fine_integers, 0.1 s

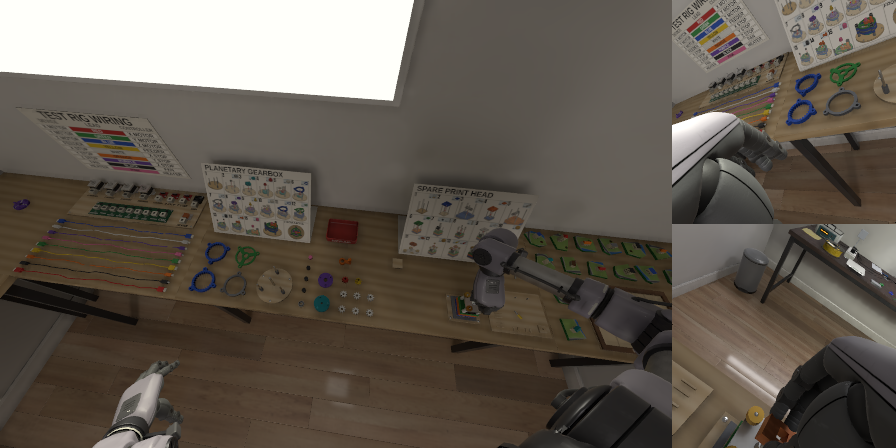R 182 -535 140, 0 -13 -99, -85 52 -7, 15, tips 15 32 124, 22 63 125, 5 62 125, -12 43 56, -28 40 50. L 369 319 220, 0 0 -100, -100 0 0, 96, tips 15 12 123, 26 -105 124, 5 -106 125, -16 -106 122, -40 -102 103. Base. Head -28 58. Camera 221 -32 910, 47 -25 -85, -47 -88 0
18195,-53521,13962,15054,-26809,1725,1527,1475,3200,12408,2189,6296,12488,500,6158,12529,-1176,4271,5570,-2774,4007,5045,36940,31921,21981,22211,-22213,2,9600,1503,1198,12309,2592,-10543,12443,500,-10620,12530,-1612,-10633,12169,-3973,-10203,10318,0,0,0,-4879,10125

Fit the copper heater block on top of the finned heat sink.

18094,-53202,13896,14722,-26313,3597,41,1583,4553,11932,2095,5670,12311,500,5398,12221,-1166,4275,5562,-2732,3931,5099,36933,31951,21992,22215,-22216,1,9600,1500,1194,12310,2592,-10540,12445,500,-10616,12531,-1611,-10632,12169,-3972,-10201,10319,-8,0,3,-4874,10126
